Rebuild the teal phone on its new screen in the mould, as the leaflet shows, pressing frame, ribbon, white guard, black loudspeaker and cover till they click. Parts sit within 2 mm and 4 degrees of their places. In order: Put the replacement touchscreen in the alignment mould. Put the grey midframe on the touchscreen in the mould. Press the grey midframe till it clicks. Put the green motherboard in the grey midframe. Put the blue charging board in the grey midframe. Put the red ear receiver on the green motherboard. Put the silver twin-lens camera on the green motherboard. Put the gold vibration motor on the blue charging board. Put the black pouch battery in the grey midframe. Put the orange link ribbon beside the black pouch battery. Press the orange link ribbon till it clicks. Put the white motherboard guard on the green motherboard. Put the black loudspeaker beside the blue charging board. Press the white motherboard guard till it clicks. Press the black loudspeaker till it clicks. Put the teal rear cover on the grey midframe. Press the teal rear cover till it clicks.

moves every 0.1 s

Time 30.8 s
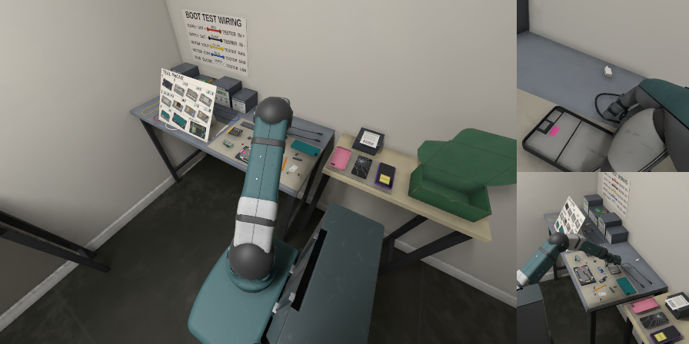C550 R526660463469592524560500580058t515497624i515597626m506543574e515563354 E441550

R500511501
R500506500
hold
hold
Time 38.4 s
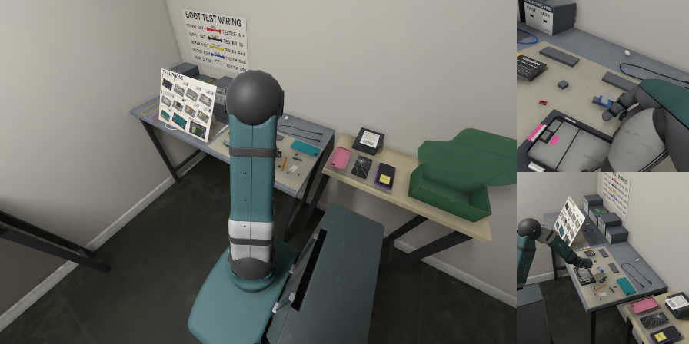C550 R499651417464591520552502585052t515501625i515593626m506543574e504536324 E441550

Rt517508501i501509498m500500506
Rt545534494i503521493m499511531
Rt556560477i508539481m497554550
Rt537577459i509537478m498597528
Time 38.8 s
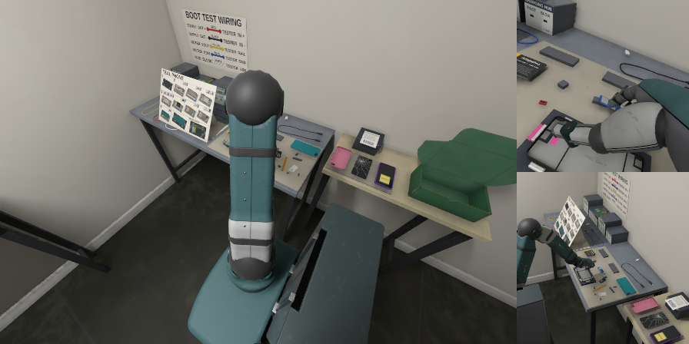C550 R499651417464591520552502585040t569542613i521623614m504572620e504536324 E441550

Rt499573455i508525482m500597495
Rt483548468i504511490
Rt482524484i502506494m501512491
Rt492504499i497493507m500495504
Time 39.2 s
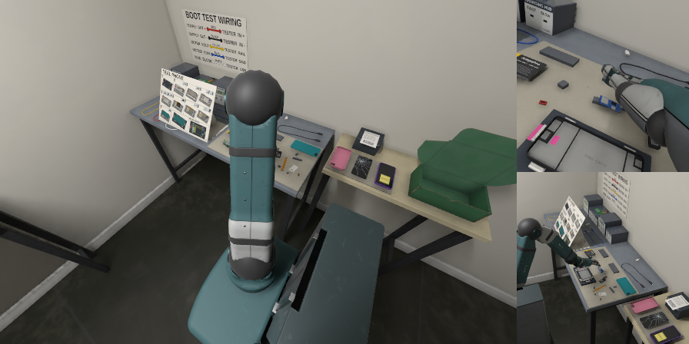C550 R499651417464591520552502585026t559603574i526641599m505647608e504536324 E441550

Rt496487510i491463524m499456520
Rt490471514i491430528m500413501
Rt479459509i495422516m502408465
Rt468455498i499447503m502442454
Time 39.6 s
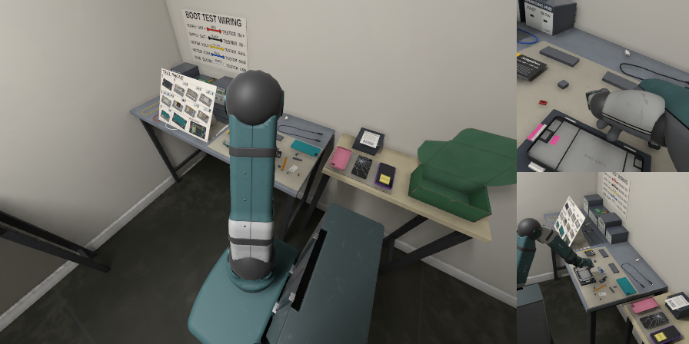C550 R499651417464591520552502585000t542571588i517567629m505551598e504536324 E441550

Rt476470495i501471496m502482468
Rt484482494i500489497
Rt494496495m500499494
R499500500501499499500t498498498i500497499m500500495
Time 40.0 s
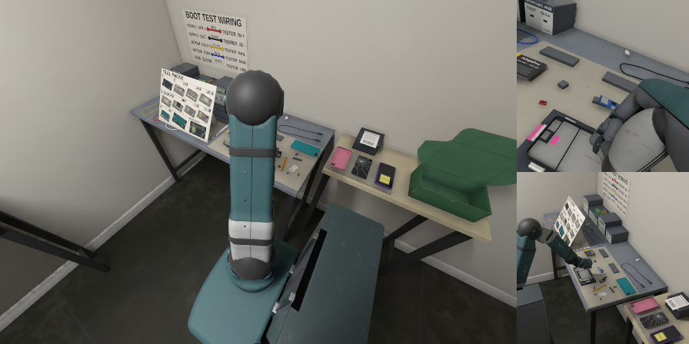C550 R499651417464591520552502585000t522547581i517550625m506543577e504536324 E441550

R499503500503495495500t499497499m500500496
R499506500506490490500
R499510500509484483500i500498500
R499513499512480478500
